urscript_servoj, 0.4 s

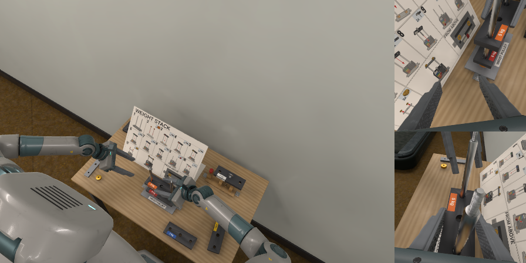R joints 44 25 -88 94 -106 29 -36, 464 109 876, 0 78 -63, 100 0 0, 56. L joints 10 61 -49 108 -116 32 -24, 470 289 864, 35 -51 -79, -82 -57 0, 72. Torso joints 922. Base. Camera 81 -188 2047, 52 22 -83, 51 -85 9
servoj([0.7596, 0.4425, -1.5418, 1.6345, -1.8566, 0.4985, -0.6200]) # right
rq_move(144) # right
servoj([0.1701, 1.0645, -0.8568, 1.8806, -2.0279, 0.5553, -0.4216]) # left
rq_move(112) # left
set_torso([0.922])
set_base([0.000, 0.000, 0.0000])

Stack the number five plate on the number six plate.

servoj([0.6930, 0.3875, -1.5551, 1.4426, -1.6640, 0.4293, -0.9025]) # right
rq_move(165) # right
servoj([0.1692, 1.0642, -0.8569, 1.8805, -2.0287, 0.5542, -0.4217]) # left
set_base([0.000, 0.000, -0.0002])
